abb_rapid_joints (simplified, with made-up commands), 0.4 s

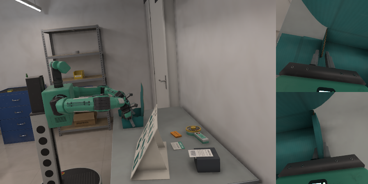R joints 99 44 -109 112 71 -72 81, 599 -202 22, 34 -6 -94, -15 -99 1, 9. L joints 81 29 -87 105 50 -79 72, 651 60 42, 55 -7 -83, -12 -99 1, 22. Torso joints 489. Base. Camera 347 -1884 647, 18 96 -21, 98 -20 -9
T_ROB_R: MoveAbsJ [98.9,43.6,-109.1,111.7,70.9,-72.0,81.0], v10, fine, tool0;
T_ROB_R: g_MoveTo 9.5;
T_ROB_L: MoveAbsJ [80.7,29.3,-86.7,105.0,50.2,-78.7,71.6], v10, fine, tool0;
T_ROB_L: g_MoveTo 22.1;
Set_torso [488.8];
Set_base [0.0,0.0,0.0];

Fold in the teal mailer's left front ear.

T_ROB_R: MoveAbsJ [97.1,43.4,-110.7,112.0,65.9,-70.2,83.0], v30, fine, tool0;
T_ROB_R: g_MoveTo 8.2;
T_ROB_L: MoveAbsJ [85.0,29.0,-82.2,103.9,64.3,-85.5,66.2], v150, fine, tool0;
Set_torso [487.2];
